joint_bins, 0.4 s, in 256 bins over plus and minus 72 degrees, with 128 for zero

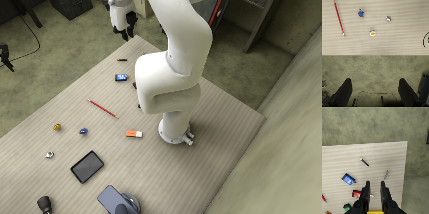R joints -38 -2 16 133 0 48 -19, 456 -490 146, 0 0 -100, -6 -100 0, 22. L joints 19 23 21 84 -8 75 -138, 530 -15 255, 0 0 -100, 0 100 0, 89. Camera -101 -55 757, 31 -37 -88, -76 -65 0

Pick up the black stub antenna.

135 143 133 128 121 115 93 62 128 128 128 128 128 128 128 255
